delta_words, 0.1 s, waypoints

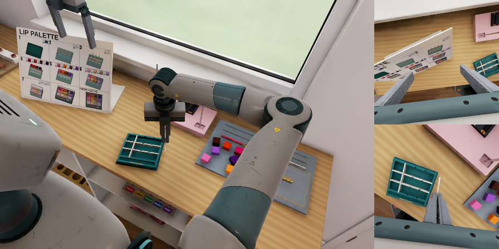R -37 718 550, 0 100 -1, 100 0 4, 3. L -369 496 820, 0 100 0, 89 0 -45, 128. Base. Camera 813, 4 76 65, 100 -6 0

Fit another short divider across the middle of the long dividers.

R left 46 down 4 away 6 cw 6 close 3 L up 1 tipaway 0 B500500500
